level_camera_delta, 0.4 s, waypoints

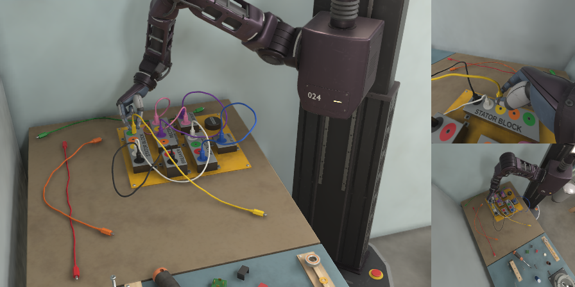R -227 741 1227, 18 77 -62, -96 0 -28, 1, tips 12 30 105, 13 49 106, 6 38 53, -9 36 47, -19 36 43. Base. Camera 829, -1 55 84, 100 1 0

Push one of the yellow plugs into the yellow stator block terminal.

R500504501500500499499t501510497i501491497m500500500r500500500l501499501 B500500500
